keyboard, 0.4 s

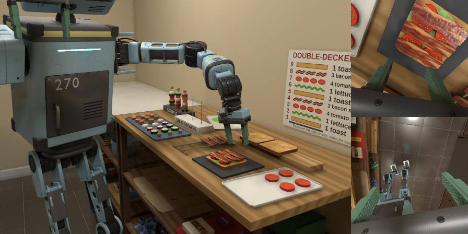R -328 -10 782, 0 100 0, -68 0 -73, 110. L 229 371 1064, 20 98 -4, -69 17 70, 59. Base. Camera 457, 0 25 97, 100 0 0

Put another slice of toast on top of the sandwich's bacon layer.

L> d23 r13 w7 k3 q13 l9 x19
